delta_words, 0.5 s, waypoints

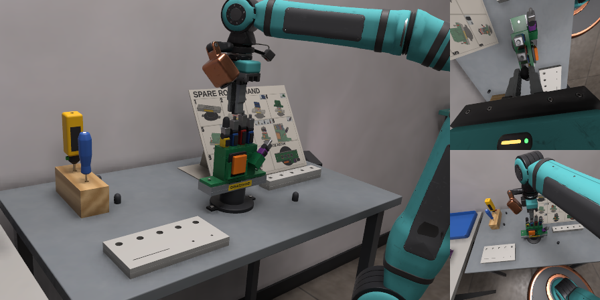R 41 208 1073, 0 100 0, 64 0 -77, 17. Camera 474, 2 29 96, 100 -7 0

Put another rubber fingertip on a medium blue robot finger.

R down 13 close 17
